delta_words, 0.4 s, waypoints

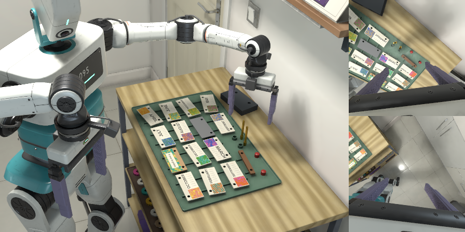R -196 744 693, 0 100 0, -41 0 -91, 128. L 266 953 1236, 0 100 -9, 90 -4 -43, 128. Base. Camera 1149, 0 61 79, 100 0 0

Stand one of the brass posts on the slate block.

R up 1 L right 11 down 36 away 61 tipaway 5 ccw 9 B500500500
